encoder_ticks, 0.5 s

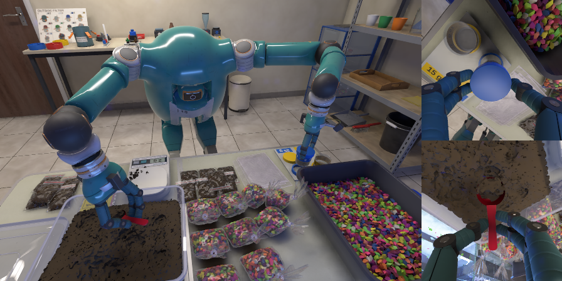R joints 92 52 -24 72 71 -101 -114, 667 -237 147, 13 25 -96, -80 60 5, 8, tips 0 -13 144, 12 13 147, -12 13 146. L joints 92 91 -58 110 -87 84 -5, 496 338 109, 0 0 -100, 66 -75 0, 53, tips 0 35 145, 12 -35 147, -12 -35 147. Torso joints 272. Base. Camera 1019 -131 576, -80 19 -56, 24 97 -1
3090,2643,1776,2869,2852,900,750,8,0,-13,144,12,13,147,-12,13,146,3090,3085,1390,3304,1060,3006,1990,53,0,35,145,12,-35,147,-12,-35,147,272,0,0,2048

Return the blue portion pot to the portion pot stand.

3090,2643,1776,2870,2852,900,750,0,0,10,132,12,-5,138,-12,-8,136,3084,3082,1387,3305,1051,2999,1992,38,0,21,142,12,-25,144,-12,-24,145,272,0,0,2048
